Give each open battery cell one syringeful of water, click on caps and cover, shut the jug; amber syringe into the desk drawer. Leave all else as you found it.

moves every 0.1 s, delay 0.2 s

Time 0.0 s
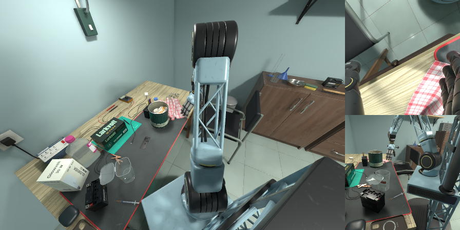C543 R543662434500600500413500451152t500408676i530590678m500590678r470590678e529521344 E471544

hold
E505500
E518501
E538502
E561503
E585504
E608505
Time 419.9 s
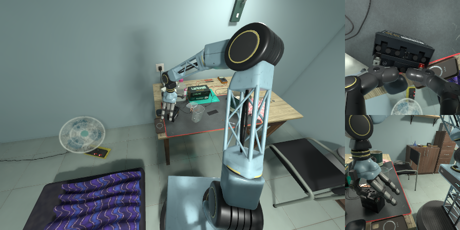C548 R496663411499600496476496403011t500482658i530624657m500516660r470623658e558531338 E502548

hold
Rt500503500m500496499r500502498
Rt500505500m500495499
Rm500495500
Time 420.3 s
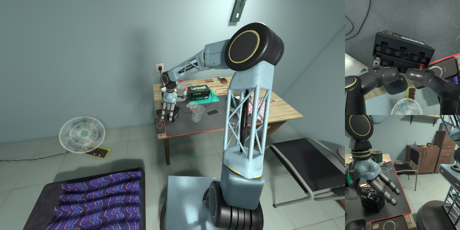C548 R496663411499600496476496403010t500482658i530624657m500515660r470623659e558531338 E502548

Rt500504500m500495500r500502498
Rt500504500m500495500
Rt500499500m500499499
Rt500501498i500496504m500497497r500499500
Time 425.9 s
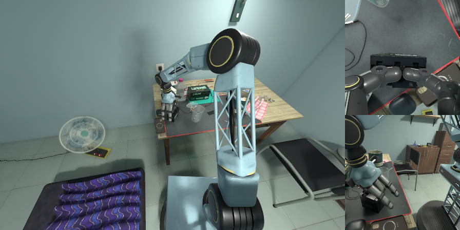C548 R502664408520597488455498411001t500486658i530609669m500511661r470608669e548533340 E502548

R502500499506501513500
R502500500504500509500
hold
hold
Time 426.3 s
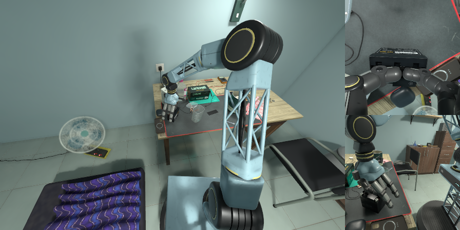C548 R502664408504600496454498411001t500486658i530609669m500511661r470608669e555528335 E502548

R499495501498500497500
R497490502496500493500
R494488503494500488500
R493491504493500485500
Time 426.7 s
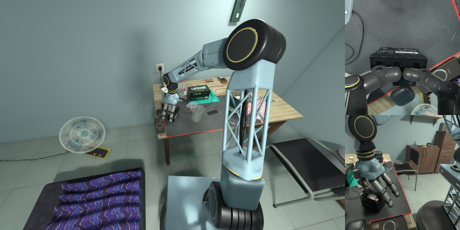C548 R501662408508599493455497411001t500486658i530609669m500511661r470608669e554529336 E502548

R493494504493500485500
R494495503494500487500
R497496501496500491500
hold
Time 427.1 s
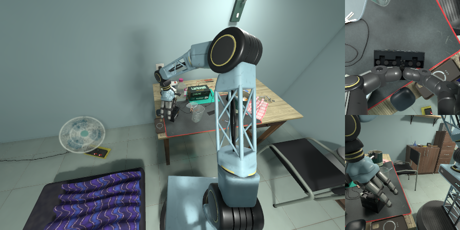C548 R500659409526595484454498411001t500486658i530609669m500511661r470608669e544534342 E502548

R500500500
hold
hold
hold
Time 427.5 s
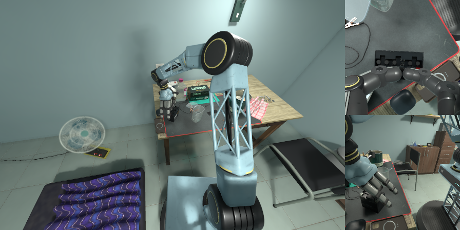C548 R499658410530594483454498411001t500486658i530609669m500511661r470608669e542536343 E502548

R503505499
R505510498
R506512497
R504509497
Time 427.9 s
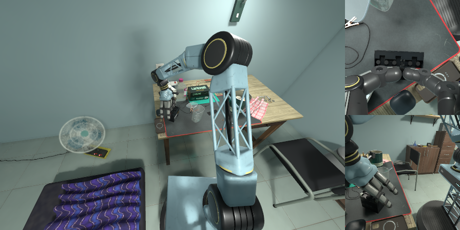C548 R500660409530594483454498411001t500486658i530609669m500511661r470608669e542536344 E502548

R502505498
hold
hold
hold
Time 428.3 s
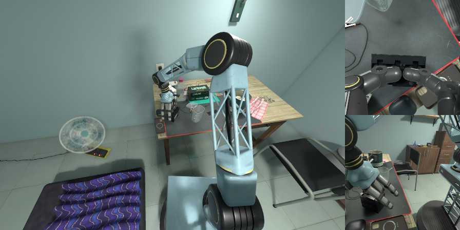C548 R501663408530594483454498411001t500486658i530609669m500511661r470608669e542536344 E502548

R500500500
R500501500
R500502500
R499503500
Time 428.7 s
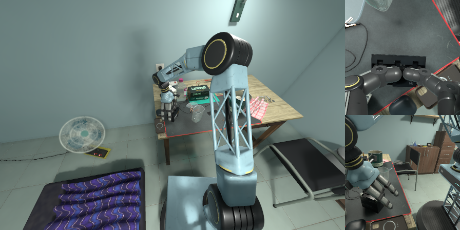C548 R501663408530594483454498411001t500486658i530609669m500511661r470608669e542536344 E502548

R499503500
R501499500
R501499500
hold
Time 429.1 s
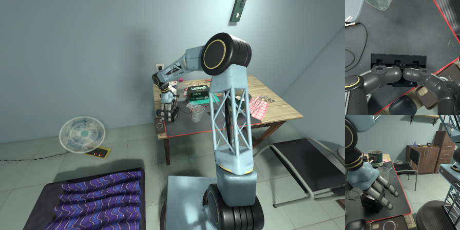C548 R501664409530594483454498411001t500486658i530609669m500511661r470608669e542537344 E502548

hold
hold
hold
hold
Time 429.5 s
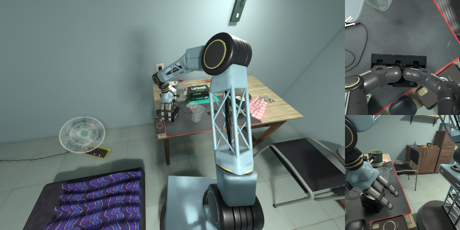C548 R501663409530594483454498411001t500486658i530609669m500511661r470608669e542537344 E502548

R501500499
hold
R502500499501500501500
R502500499503500505500
